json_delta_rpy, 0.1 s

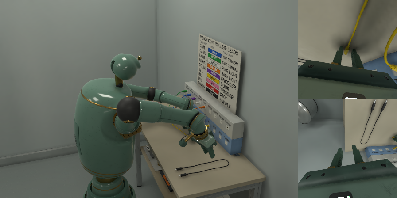R 409 -429 1017, 41 10 -91, -24 97 0, 31. L 547 -1 818, 13 -40 -91, 95 32 -1, 27. Base. Camera -135 -1414 1766, 25 88 -40, 96 -28 -3

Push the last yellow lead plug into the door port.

{}
